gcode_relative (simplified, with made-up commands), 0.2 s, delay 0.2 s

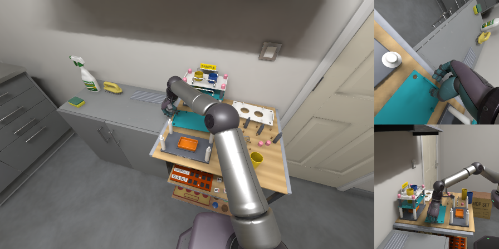R 608 438 892, 24 -32 -92, -6 94 -34, 25, tips 15 26 124, 24 66 125, 6 66 125, -10 40 66, -21 39 60. Base. Camera 18 178 1517, 64 19 -75, 28 -96 0

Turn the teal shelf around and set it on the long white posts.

G91 G1 X0.2 Y0.2 Z-1.9 A0.0 B0.0 C0.0 S5.6
M100 (thumb) 0.2 -0.4 0.7
M100 (index) -0.7 -1.3 0.5
M100 (middle) 0.0 0.3 0.7
M100 (ring) 0.0 0.0 -0.5
M100 (little) -0.1 -0.7 -0.5
